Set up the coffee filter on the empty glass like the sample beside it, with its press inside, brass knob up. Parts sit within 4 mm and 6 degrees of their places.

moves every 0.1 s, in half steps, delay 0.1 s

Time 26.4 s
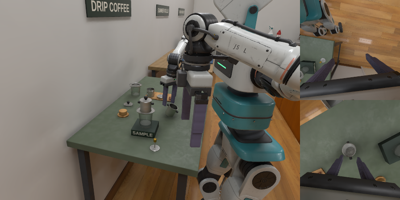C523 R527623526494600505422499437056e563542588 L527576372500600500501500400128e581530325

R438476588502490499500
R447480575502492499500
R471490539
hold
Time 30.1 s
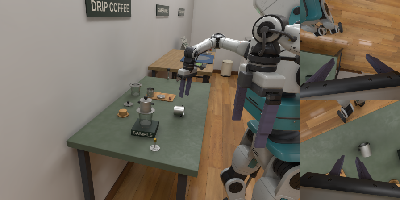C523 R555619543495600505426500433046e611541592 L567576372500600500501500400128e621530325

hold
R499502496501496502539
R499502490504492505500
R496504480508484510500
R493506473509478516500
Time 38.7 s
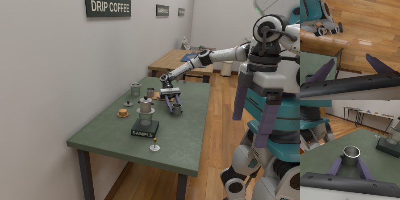C523 R542639525522550416403500475054e592566578 L567576372500600500501500400128e621531325

hold
R500500500500500500540
R500500500499500498540
R500500500499500498540
R500500500500500500540
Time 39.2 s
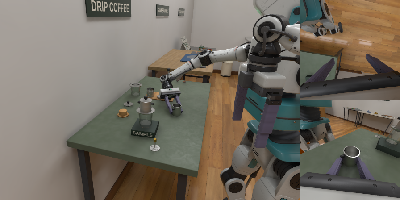C523 R542639525522550416403500475054e591566578 L567576372500600500501500400128e621531325

R500500500500500500536
hold
hold
hold
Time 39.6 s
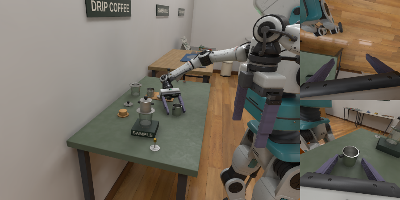C523 R542639525522550416403501475094e591566578 L567576372500600500501500400128e621531325

hold
hold
R500496500503500501500
R499486503507500502500
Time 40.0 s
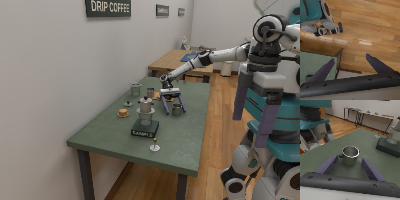C523 R542639525522550416403501475098e591566578 L567576372500600500501500400128e621531325

R497470505514500504500
R499452509525500506500e526438534
R499440511532498508490e528428533
R498438507533496510500
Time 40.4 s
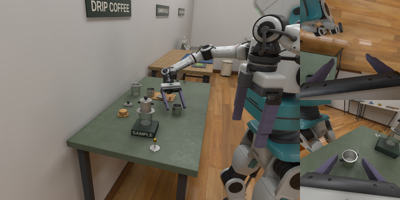C523 R542629527519565426403500475098e597554584 L567576372500600500501500400128e621531325

R499450504527490512500
R501472502517480513500
R504492501509472516500
R503500501508468516500
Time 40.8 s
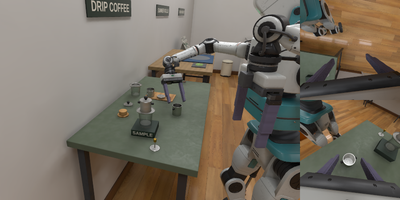C523 R542623527520576438407496465088e598548586 L567576372500600500501500400128e621531325

R503498501508466516500
R502498499508466516500
R502498499508468516500
R503498501507468515500
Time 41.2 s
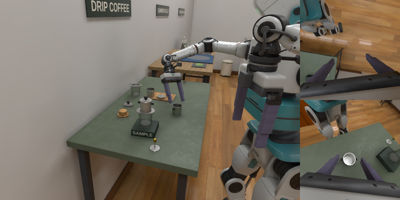C523 R543622527524583450422486440088e595547584 L567576372500600500501500400128e621531325

R503498501508468516500
R500498500508468516500
R499498498508468516500e491484492
R501500497508468516500
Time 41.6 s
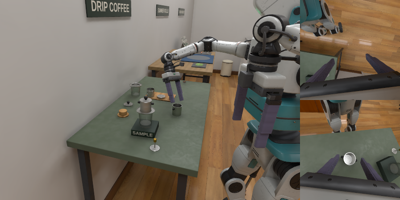C523 R543622528525588459438482424088e594546583 L567576372500600500501500400128e621531325

R500500500508468516500
R500498500508468516500
R500496500508468516500
R499498498508468516500
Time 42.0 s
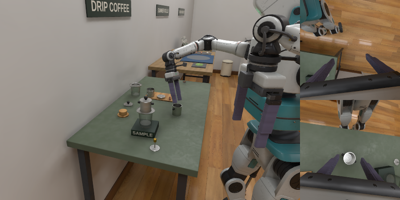C523 R543621527521594472464480409088e593543582 L567576372500600500501500400128e621531325

R499500498508468516500
R497498499508468516500
R498496501508468516500
R497498499508468516500
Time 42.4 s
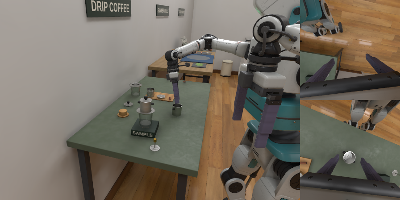C523 R543621527516597481487482402088e593542582 L567576372500600500501500400128e621531325

R499498498508468516500
R499498498508468516500
R497498499508468516500
R497496499507468515500
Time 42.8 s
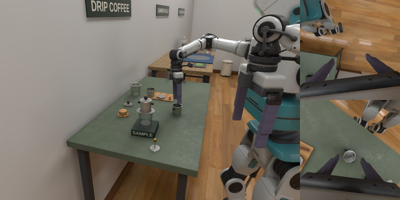C523 R542621527507599489513488402088e594541583 L567576372500600500501500400128e621531325

R497496499507468515500e505488503
R497496497508470516500
R497498497507474515500
R499500498503482509500
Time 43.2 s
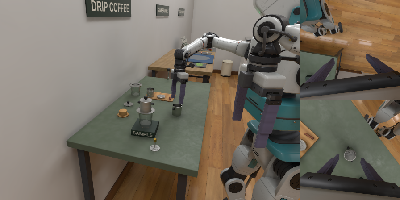C523 R542620526497600495537497407088e595539583 L567576372500600500501500400128e621531325

R500500500502488506500
hold
hold
R500500500500500500500
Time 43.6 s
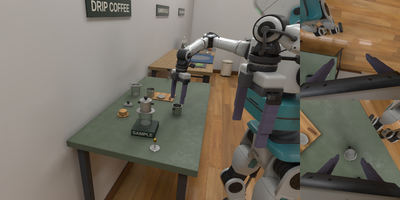C523 R541620526493600496544500410088e596539584 L567576372500600500501500400128e621531325

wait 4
R502510499
R504522501
R504534501
R503540501
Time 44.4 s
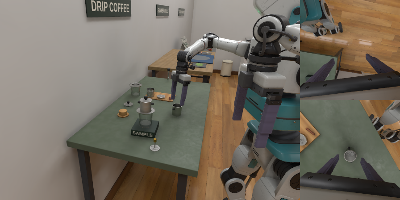C523 R542624526493600496544500410088e595541584 L567576372500600500501500400128e621531325

R503544501
R500540500
R500534500
R502526499
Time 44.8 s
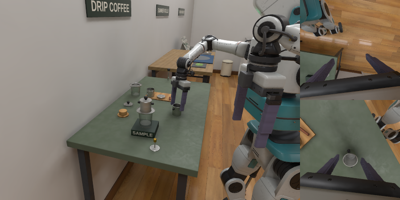C523 R542633526493600496544500410088e594544583 L567576372500600500501500400128e621531325

hold
R500502500
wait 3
R500500500500500500460
R500500500500500500460
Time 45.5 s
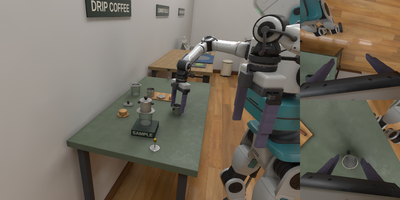C523 R543634526493600496544500410088e594545583 L567576372500600500501500400128e621531325

R500500500500500500460
R500500500500500500461
hold
hold
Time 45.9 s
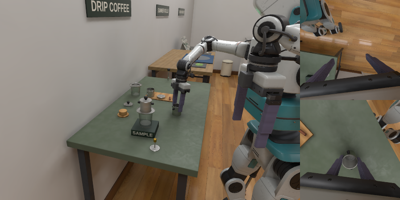C523 R543634526493600496544500410054e594545583 L567576372500600500501500400128e621531325

R500498500
R500484500
R499462498
R499432498
R500414500e509464503
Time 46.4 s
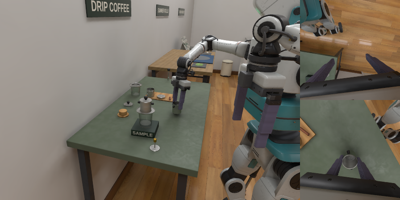C523 R543626526493600496544500410054e596542584 L567576372500600500501500400128e621531325

R501428502e507472502
R500454500e505486503
R500478500e499492498
R500490500
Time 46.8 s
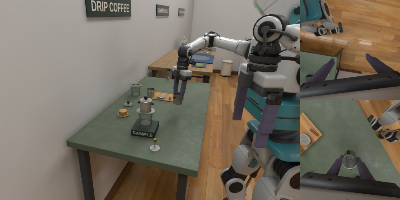C523 R543615526493600496544500410054e597538584 L567576372500600500501500400128e621530325

hold
hold
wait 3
B504500500
B515500500
